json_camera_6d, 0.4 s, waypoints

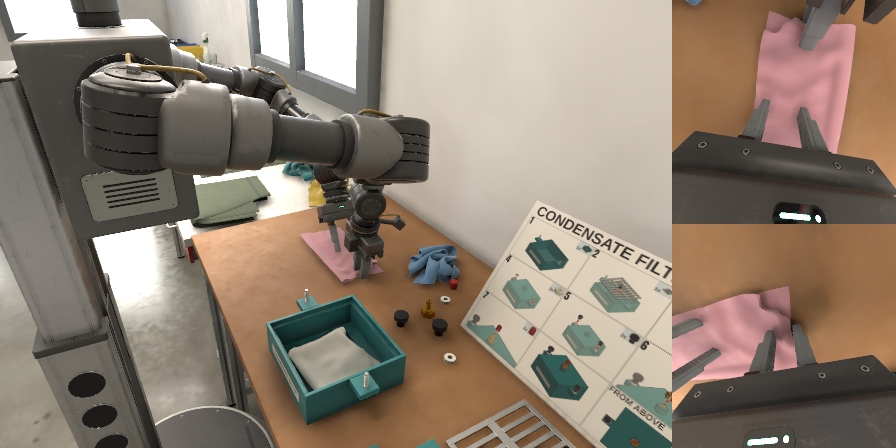R 62 115 1075, -4 83 56, 42 52 -74, 25. L 27 58 1170, 19 98 5, -92 20 -35, 40. Base. Camera 1454, 0 -88 -48
{"right": {"position": [0.062, 0.115, 1.075], "rotation": [0.904, -0.209, 0.372, 0.425, 0.522, -0.739], "gripper": 0.025}, "left": {"position": [0.027, 0.058, 1.170], "rotation": [0.349, -0.023, -0.937, -0.917, 0.198, -0.347], "gripper": 0.040}, "base": [0.000, 0.000, 0.000]}

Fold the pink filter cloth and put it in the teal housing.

{"right": {"position": [0.061, 0.114, 1.079], "rotation": [0.904, -0.208, 0.373, 0.425, 0.530, -0.734], "gripper": 0.013}, "left": {"position": [0.027, 0.061, 1.172], "rotation": [0.352, -0.022, -0.936, -0.917, 0.192, -0.349], "gripper": 0.040}, "base": [0.000, 0.000, 0.000]}
